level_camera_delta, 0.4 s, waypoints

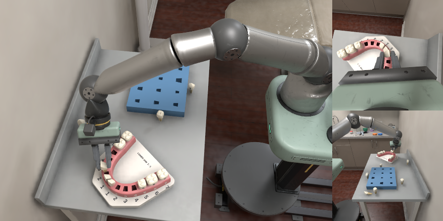R -182 799 370, 4 82 -57, -100 -1 -8, 19. Base. Camera 904, 0 82 57, 100 0 0

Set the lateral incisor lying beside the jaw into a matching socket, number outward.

R500504500501500499497 B500500500
